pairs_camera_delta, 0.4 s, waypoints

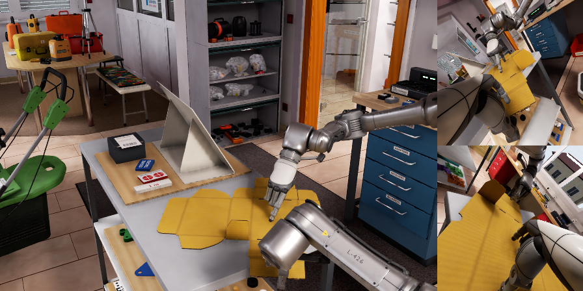R 180 191 1273, -16 89 43, -42 33 -84, 76, tips 8 -14 131, 16 110 135, 7 47 80, -11 43 72. L 149 310 1011, 3 85 53, -3 53 -85, 18, tips 16 -27 122, 17 -75 123, 7 -47 80, -11 -43 71. Base. Camera 692, -2 -92 -39

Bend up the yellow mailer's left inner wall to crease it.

R: position x=+1 y=+13 z=+8 rotation rx=-0.4 ry=+0.2 rz=-0.7 grip=-15 thumb thumb_x=+1 thumb_y=+8 thumb_z=+2 index index_x=+2 index_y=-12 index_z=+3 middle middle_x=+0 middle_y=+0 middle_z=+0 ring ring_x=+0 ring_y=-1 ring_z=+0 | L: position x=+1 y=-7 z=+17 rotation rx=-0.2 ry=-0.3 rz=-0.7 grip=+1 thumb thumb_x=+0 thumb_y=+0 thumb_z=+0 index index_x=+0 index_y=-1 index_z=+1 middle middle_x=+0 middle_y=+0 middle_z=-1 ring ring_x=+0 ring_y=+0 ring_z=+0 | base forward=+0 left=+0 turn_left=+0.0
